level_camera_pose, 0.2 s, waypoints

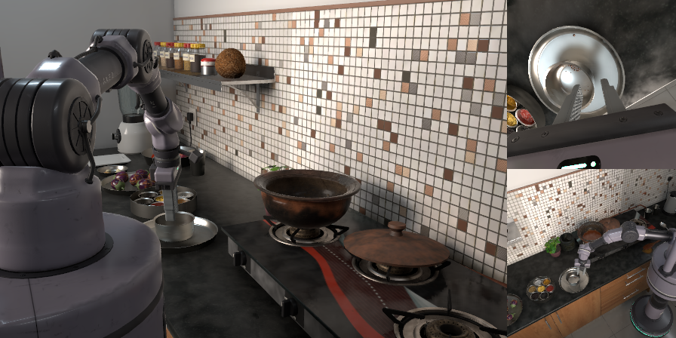R -216 458 1260, 0 98 19, -4 19 -98, 34. Camera 559, 0 26 97, 100 0 0
R446614565500598519496519402034

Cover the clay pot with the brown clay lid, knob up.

R452603561503598517502517401034
